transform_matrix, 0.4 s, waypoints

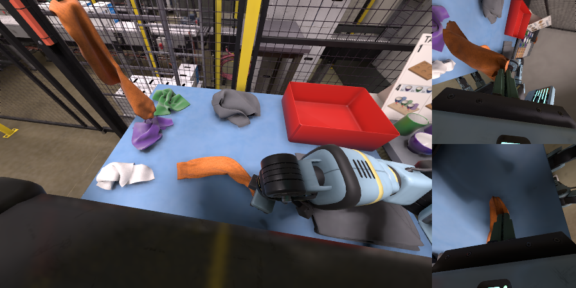R 340 -107 33, 13 -5 -99, -94 33 -14, 2. L 527 374 439, 0 -83 -56, 0 -56 83, 3. Base. Head 8 54. Camera 186 11 500, 57 9 -81, 15 -99 0
right matrix: -0.329 -0.936 0.129 0.340 -0.944 0.326 -0.045 -0.107 0.000 -0.136 -0.991 0.033; gripper: 0.002
left matrix: 1.000 -0.005 0.001 0.527 -0.001 -0.561 -0.828 0.374 0.005 0.828 -0.561 0.439; gripper: 0.003
base: 0.000 0.000 0.000
head: 0.148 0.951

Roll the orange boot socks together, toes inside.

right matrix: -0.324 -0.937 0.128 0.366 -0.946 0.321 -0.043 -0.104 -0.001 -0.135 -0.991 0.033; gripper: 0.000
left matrix: 1.000 -0.004 0.002 0.526 -0.001 -0.558 -0.830 0.374 0.004 0.830 -0.558 0.439; gripper: 0.000
base: -0.024 -0.003 0.002
head: 0.145 0.951
